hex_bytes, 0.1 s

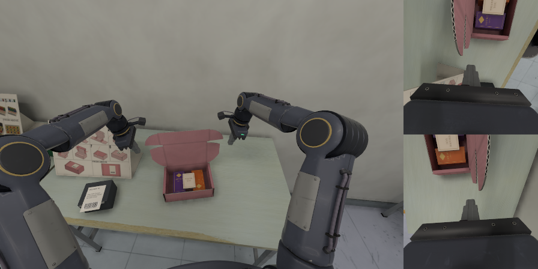R 135 525 547, -18 98 6, -12 -8 99, 0. L -285 525 494, 17 98 10, 13 8 -99, 0. Base. Camera 757, 0 66 75, 100 0 0

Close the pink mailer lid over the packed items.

7FA8097FE800800800FFB8057EF7F6800800800FFE800800800
